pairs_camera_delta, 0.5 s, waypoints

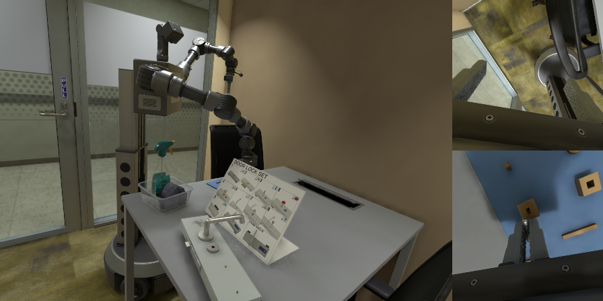R 127 166 1347, 4 100 8, -80 7 -59, 7. L 19 -454 1797, -10 96 26, -4 26 -97, 110. Base. Camera 1313, 10 -96 -26

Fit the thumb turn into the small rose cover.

R: position x=+2 y=-21 z=-6 grip=-7 | L: position x=+0 y=+0 z=+0 | base forward=+0 left=+0 turn_left=+0.0
